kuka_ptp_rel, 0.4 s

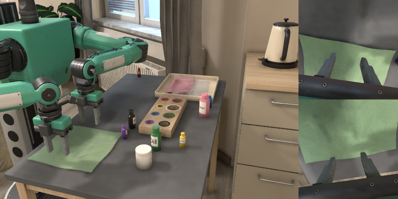R joints 78 85 -83 133 -95 87 -40, 390 -385 855, 0 0 -100, 100 -2 0, 53. L joints 82 -6 -88 99 83 -93 13, 393 -177 856, 0 0 -100, 100 -3 0, 54. Torso joints 538. Base. Camera 916 -997 1355, -29 87 -41, 95 30 -4

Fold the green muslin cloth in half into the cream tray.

R: PTP_REL {A1 -3.18, A2 -0.53, A3 -1.90, A4 -0.63, A5 -3.74, A6 -3.46, A7 0.31}
L: PTP_REL {A1 -2.13, A2 0.12, A3 -2.34, A4 -0.63, A5 -2.44, A6 1.88, A7 -0.48}
